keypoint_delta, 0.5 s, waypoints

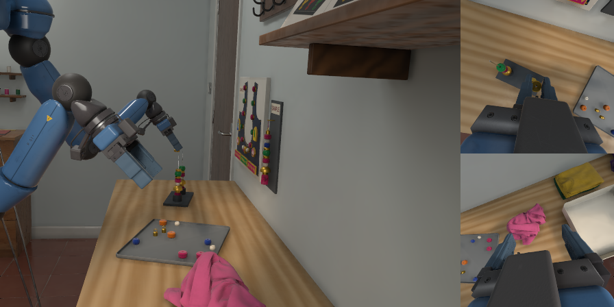R -156 199 889, 70 71 -2, -3 0 -100, 94. L -196 276 1760, 56 82 13, 23 -1 -97, 21. Camera 515, 1 16 99, 100 -5 0

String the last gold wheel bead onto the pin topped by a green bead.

R500500500 L514503614493501525503501484
